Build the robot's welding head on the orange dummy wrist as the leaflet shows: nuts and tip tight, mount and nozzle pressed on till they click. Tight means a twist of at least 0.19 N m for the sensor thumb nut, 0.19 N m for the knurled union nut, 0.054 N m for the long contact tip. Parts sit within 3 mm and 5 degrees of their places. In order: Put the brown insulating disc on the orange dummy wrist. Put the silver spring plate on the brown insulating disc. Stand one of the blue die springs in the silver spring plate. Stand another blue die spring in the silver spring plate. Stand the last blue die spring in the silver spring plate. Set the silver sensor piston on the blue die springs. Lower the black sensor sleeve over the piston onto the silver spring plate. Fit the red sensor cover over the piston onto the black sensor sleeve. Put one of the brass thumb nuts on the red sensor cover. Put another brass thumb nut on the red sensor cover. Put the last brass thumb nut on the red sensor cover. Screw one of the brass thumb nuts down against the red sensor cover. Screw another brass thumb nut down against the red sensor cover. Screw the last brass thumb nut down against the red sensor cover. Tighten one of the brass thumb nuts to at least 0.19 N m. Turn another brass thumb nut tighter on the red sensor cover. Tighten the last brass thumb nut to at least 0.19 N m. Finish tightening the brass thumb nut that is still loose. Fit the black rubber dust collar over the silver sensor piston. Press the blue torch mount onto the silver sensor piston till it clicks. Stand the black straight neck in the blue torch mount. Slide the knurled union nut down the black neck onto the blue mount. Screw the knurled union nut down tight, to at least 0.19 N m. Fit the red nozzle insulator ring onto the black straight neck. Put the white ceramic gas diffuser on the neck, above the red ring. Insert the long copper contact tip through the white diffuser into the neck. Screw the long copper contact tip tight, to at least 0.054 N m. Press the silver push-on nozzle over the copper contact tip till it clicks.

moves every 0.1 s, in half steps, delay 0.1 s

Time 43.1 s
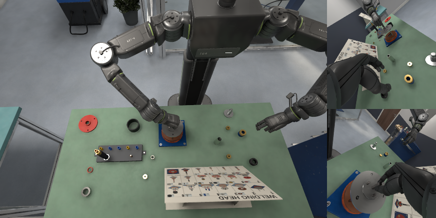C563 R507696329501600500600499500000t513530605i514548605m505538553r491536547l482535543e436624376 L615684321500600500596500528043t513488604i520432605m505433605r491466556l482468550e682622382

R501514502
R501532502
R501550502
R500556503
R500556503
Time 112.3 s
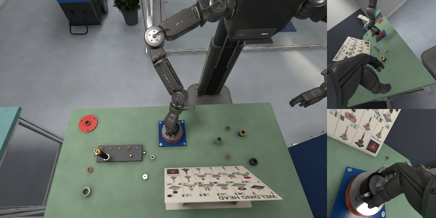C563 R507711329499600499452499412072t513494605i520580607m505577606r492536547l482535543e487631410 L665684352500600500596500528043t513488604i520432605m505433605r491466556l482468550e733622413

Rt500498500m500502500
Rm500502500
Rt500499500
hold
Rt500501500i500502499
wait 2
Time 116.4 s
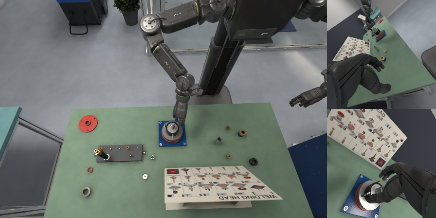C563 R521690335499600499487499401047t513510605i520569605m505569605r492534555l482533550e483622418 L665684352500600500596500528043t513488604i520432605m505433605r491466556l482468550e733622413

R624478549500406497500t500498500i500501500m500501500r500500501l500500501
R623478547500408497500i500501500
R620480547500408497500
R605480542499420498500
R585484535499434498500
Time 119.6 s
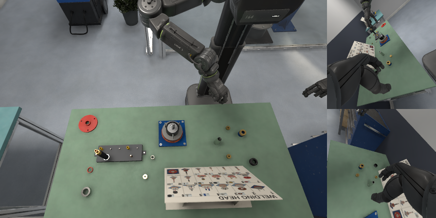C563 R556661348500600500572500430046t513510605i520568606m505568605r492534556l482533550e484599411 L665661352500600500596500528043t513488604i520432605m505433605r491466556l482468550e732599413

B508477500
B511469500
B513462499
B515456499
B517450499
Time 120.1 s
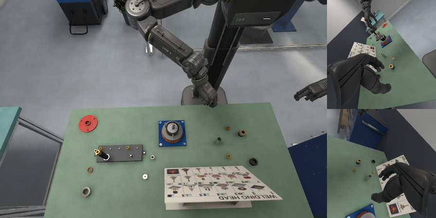C563 R542661342500600500572500430046t513510605i520568606m505568605r492534556l482533550e470599406 L652661347500600500596500528043t513488604i520432605m505433605r491466556l482468550e718600407

B519445500
B520441500
B521437499
B522435499
B523434499
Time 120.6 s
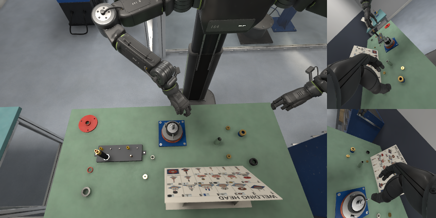C563 R512661331500600500572500430046t513510605i520568606m505568605r492534556l482533550e440599395 L621661335500600500596500528043t513488604i520432605m505433605r491466556l482468550e688599396

B523433499
B522433499
B522435499
B522438499
B520441500
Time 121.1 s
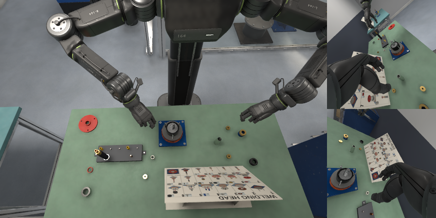C563 R475661318500600500571500430046t513510605i520568606m505568605r492534556l482533550e404599382 L584661322500600500596500527043t513488604i520432605m505433605r491466556l482468550e652599382

B519445500
B517449499
B515455499
B513462500
B511468500
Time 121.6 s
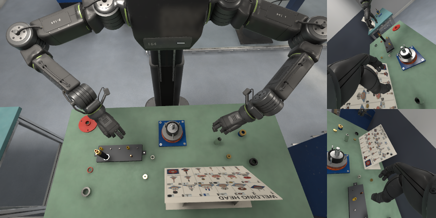C563 R445661308501600500571500430046t513510605i520568606m505568605r492534556l482533550e375599372 L555661311500600500596500527043t513488604i520432605m505433605r491466556l482468550e623599372

B509475500
B506483500
B503492500
hold
hold
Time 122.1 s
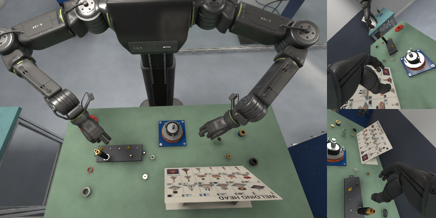C563 R433661303501600500571500430046t513510605i520568606m505568605r492534556l482533550e363599368 L543661306500600500596500527043t513488604i520432605m505433605r491466556l482468550e611599367

hold
hold
hold
hold
hold
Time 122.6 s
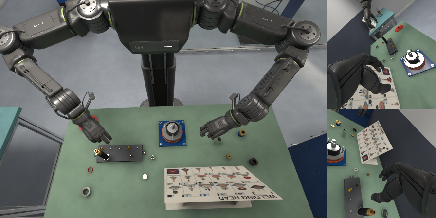C563 R434661304500600500571500430046t513510605i520568606m505568605r492534556l482533550e363599368 L544661307500600500596500527043t513488604i520432605m505433605r491466556l482468550e611599367

hold
hold
R480512507500496500500
R457528511500494500500
R425550520500488500500
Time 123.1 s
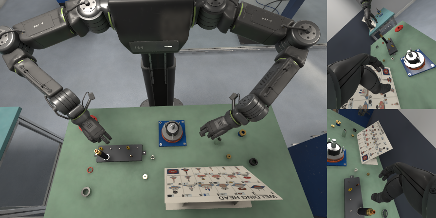C563 R434661304500600500572500430046t513510605i520568606m505568605r492534556l482533550e363599368 L544661307500600500596500527043t513488604i520432605m505433605r491466556l482468550e611599367

R400568528500486500500
R384580534500482500500
R377586538498482501500
R378588545498482501500
R380590554498484501500
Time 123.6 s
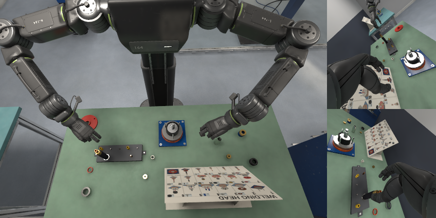C563 R416674309501600501578500438046t513510605i520568606m505568605r492534556l482533550e360598378 L544661307500600500596500527043t513488604i520432605m505433605r491466556l482468550e611599367

R388590566498484501500
R394592579498486501500
R406590590498488501500
R416588599498490501500
R433574590498492501500
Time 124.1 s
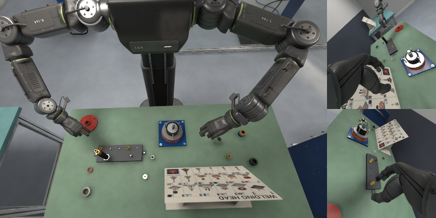C563 R394692322501600500584500446046t513510605i520568606m505568605r492534556l482533550e359598384 L544661307500600500596500527043t513488604i520432605m505433605r491466556l482468550e611599367

R448560577498494501500
R460548564498494501500
R466544559
R474540549
R480538541
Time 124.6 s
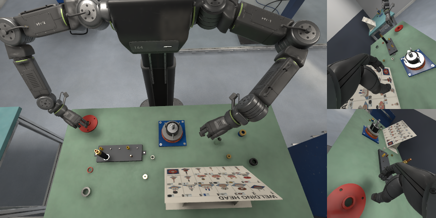C563 R383705337501600500587499450046t513510605i520568606m505568605r492534556l482533550e359599386 L544661307500600500596500527043t513488604i520432605m505433605r491466556l482468550e611599367

R483534533500498500500
R485534532
R485532529500498500500
R485532529
R488540523e507540515
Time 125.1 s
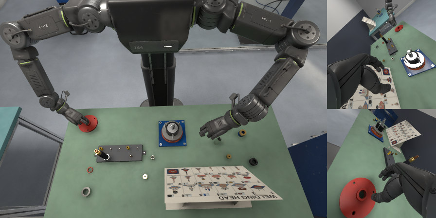C563 R379712344501600500587499451046t513510605i520568606m505568605r492534556l482533550e360604388 L544661307500600500596500527043t513488604i520432605m505433605r491466556l482468550e611599367

R493552517e513556518
R498548510
R500532506
hold
hold
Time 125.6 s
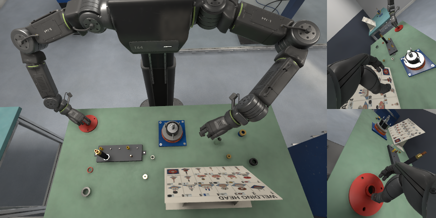C563 R378721346501600500588499452046t513510605i520568606m505568605r492534556l482533550e362613390 L543661307500600500596500527043t513488604i520432605m505433605r491466556l482468550e611600367

hold
hold
R498518501498498501500
R496534501e515542508
R494544502
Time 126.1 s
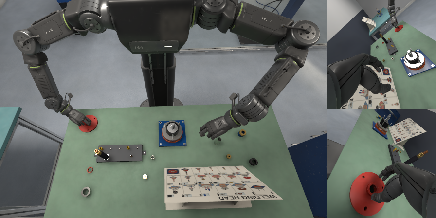C563 R378723346500600500588500452046t513510605i520568606m505568605r492534556l482533550e362614390 L544661307500600500596500527043t513488604i520432605m505433605r491466556l482468550e611600367

R497540503
R498528504
hold
hold
Rt500503500i500497500m500497500
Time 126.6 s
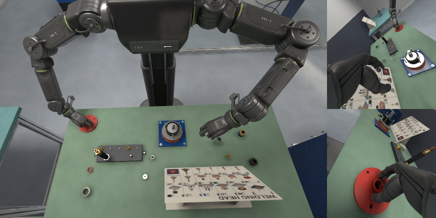C563 R377729347500600500588500453046t513510605i520568606m505568605r492534556l482533550e365622391 L544661307500600500596500527043t513488604i520432605m505433605r491466556l482468550e611599367

Rt500505500i500495500m500495500
hold
Rt500505500i500494500m500495500
Rt500505500i500494500m500495500
Rt500505500i500494500m500495500
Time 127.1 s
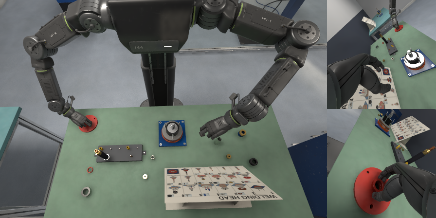C563 R377729347500600500588500452035t513514605i520562606m505562605r492534556l482533550e365622391 L544661307500600500596500527043t513488604i520432605m505433605r491466556l482468550e611599367

Rt500500499i500499500m500495500
Rt500505499i500497499m500498499r500500499l500500499
Rt501512497i499494498m500496498r500500498l500500498
Rt501519496i499491498m500494498r500500497
Rt501519496i499491498m500493498l501500498
Ri499490498m500492498r500500498l501500498
Rr500500498
Rr500500498l500500498
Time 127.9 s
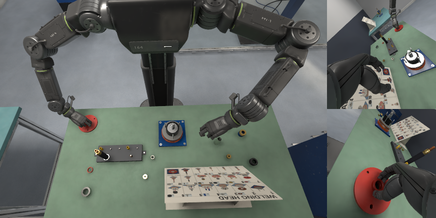C563 R377729347500600500588500452029t513518604i520559605m505559605r492534553l483533547e365622391 L543661307500600500596500527043t513488604i520432605m505433605r491466556l482468550e611599367

Rm500492497r500500498l500500498
hold
Rr500500498l500500498
R501496502
R501482502
R501464502r500501498l500501499e487472509
R501444502e481452514
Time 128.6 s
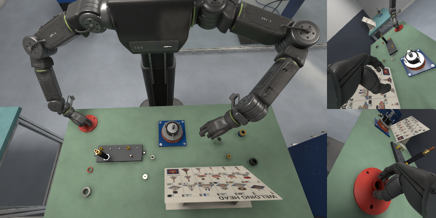C563 R377728347500600500588500452029t513517604i520559605m505559605r492533549l482533544e365622391 L543661307500600500596500527043t513488604i520432605m505433605r491466556l482468550e611599367

R508430501e478440514
R542428487500500500500e480438507
R581432472500502500500
R616440460500504500500r499501499l500501499
R637448453
